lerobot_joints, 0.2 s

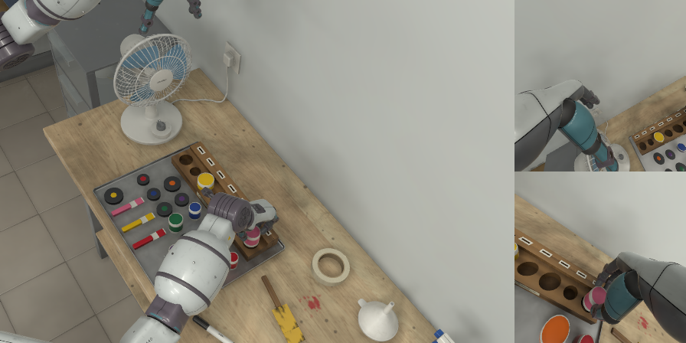R joints 57 37 -44 80 38 -67 30, 846 -292 102, 0 0 -100, 100 -2 0, 38, tips 22 29 153, 34 87 155, 9 87 154. L joints 91 15 -35 79 37 -110 32, 817 92 581, 0 0 -100, -100 0 0, 119, tips 21 14 152, 30 -130 154, 6 -130 154. Torso joints 561. Base. Camera 283 -814 1371, 44 43 -79, 79 -60 12
{"right_j1.pos": 57.4, "right_j2.pos": 37.3, "right_j3.pos": -44.3, "right_j4.pos": 80.0, "right_j5.pos": 37.7, "right_j6.pos": -67.1, "right_j7.pos": 29.7, "right_grip.pos": 32, "right_thumb_x.pos": 21.9, "right_thumb_y.pos": 28.7, "right_thumb_z.pos": 153.4, "right_index_x.pos": 34.1, "right_index_y.pos": 87.2, "right_index_z.pos": 154.9, "right_middle_x.pos": 8.6, "right_middle_y.pos": 86.8, "right_middle_z.pos": 154.3, "left_j1.pos": 90.9, "left_j2.pos": 15.3, "left_j3.pos": -35.0, "left_j4.pos": 78.9, "left_j5.pos": 36.8, "left_j6.pos": -109.8, "left_j7.pos": 31.6, "left_grip.pos": 100, "left_thumb_x.pos": 21.4, "left_thumb_y.pos": 13.5, "left_thumb_z.pos": 151.9, "left_index_x.pos": 29.9, "left_index_y.pos": -129.6, "left_index_z.pos": 153.6, "left_middle_x.pos": 5.8, "left_middle_y.pos": -130.1, "left_middle_z.pos": 154.5, "t1.pos": 561.3, "forward.pos": 0.0, "left.pos": 0.0, "turn_left.pos": 0.0}

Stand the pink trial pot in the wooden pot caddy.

{"right_j1.pos": 56.7, "right_j2.pos": 37.2, "right_j3.pos": -44.2, "right_j4.pos": 79.7, "right_j5.pos": 37.4, "right_j6.pos": -65.9, "right_j7.pos": 29.8, "right_grip.pos": 19, "right_thumb_x.pos": 24.0, "right_thumb_y.pos": 42.7, "right_thumb_z.pos": 150.9, "right_index_x.pos": 32.8, "right_index_y.pos": 79.2, "right_index_z.pos": 152.6, "right_middle_x.pos": 9.2, "right_middle_y.pos": 81.1, "right_middle_z.pos": 152.9, "left_j1.pos": 90.9, "left_j2.pos": 15.3, "left_j3.pos": -35.0, "left_j4.pos": 78.9, "left_j5.pos": 36.8, "left_j6.pos": -109.9, "left_j7.pos": 31.6, "left_grip.pos": 100, "left_thumb_x.pos": 21.4, "left_thumb_y.pos": 13.5, "left_thumb_z.pos": 151.9, "left_index_x.pos": 29.9, "left_index_y.pos": -129.6, "left_index_z.pos": 153.6, "left_middle_x.pos": 5.8, "left_middle_y.pos": -130.1, "left_middle_z.pos": 154.5, "t1.pos": 561.3, "forward.pos": 0.0, "left.pos": 0.0, "turn_left.pos": 0.0}
